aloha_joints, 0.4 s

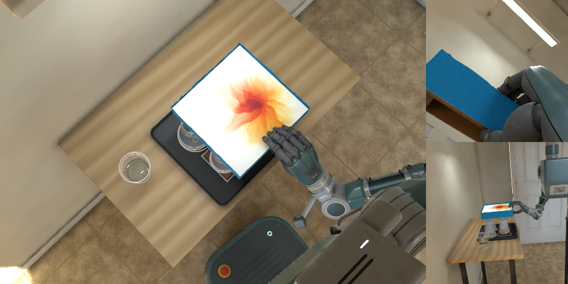R joints -23 60 -49 125 62 75 -53, 329 -158 171, 98 13 -17, 16 10 98, 32, tips 15 21 124, 20 68 125, 4 68 125, -12 67 122, -28 74 109. Torso joints 738. Base. Camera 225 106 1224, 17 -15 -97, -62 -78 1
[-0.409, 1.052, -0.863, 2.177, 1.087, 1.301, -0.929, 0.34, 0.015, 0.021, 0.124, 0.020, 0.068, 0.125, 0.004, 0.068, 0.125, -0.012, 0.067, 0.122, -0.028, 0.074, 0.109, 0.738, 0.000, 0.000, 0.000]

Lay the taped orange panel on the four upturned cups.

[-0.356, 0.932, -0.888, 2.167, 1.058, 1.202, -0.991, 0.18, 0.015, 0.065, 0.105, 0.020, 0.047, 0.118, 0.004, 0.056, 0.121, -0.012, 0.062, 0.120, -0.027, 0.072, 0.109, 0.738, 0.000, 0.000, 0.000]
